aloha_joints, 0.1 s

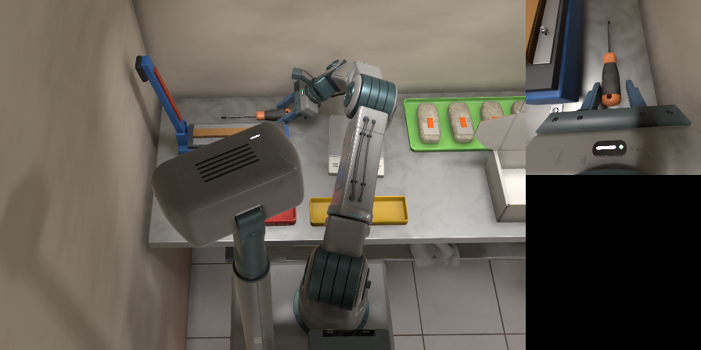R joints 16 68 18 72 35 54 58, 684 98 867, 1 71 -71, 100 0 1, 46. Torso joints 588. Base. Camera -448 110 2315, 54 2 -84, 0 -100 -3
[0.276, 1.178, 0.319, 1.253, 0.615, 0.942, 1.006, 0.41, 0.588, 0.000, 0.000, 0.000]

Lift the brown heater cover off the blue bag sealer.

[0.275, 1.175, 0.318, 1.255, 0.614, 0.942, 1.008, 0.41, 0.588, 0.000, 0.000, 0.000]
